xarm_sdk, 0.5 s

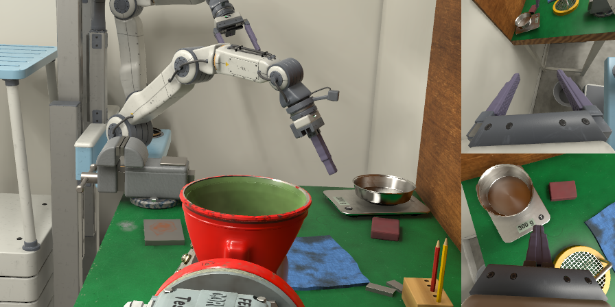R 801 -590 104, 48 -20 -85, -39 -92 0, 0. L 595 -23 287, 39 -64 -66, -92 -28 -27, 80. Camera 552 -2272 596, 1 96 -27, 100 0 4
right.set_servo_cartesian([800.8, -590.0, 104.1, -179.9, -31.3, -23.2])
right.set_gripper_position(0)
left.set_servo_cartesian([594.8, -23.3, 287.2, -157.5, -44.6, -89.0])
left.set_gripper_position(850)

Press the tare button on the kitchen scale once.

right.set_servo_cartesian([808.8, -591.6, 98.2, -180.0, -32.0, -22.7])
left.set_servo_cartesian([594.7, -23.2, 287.4, -157.5, -44.6, -89.0])
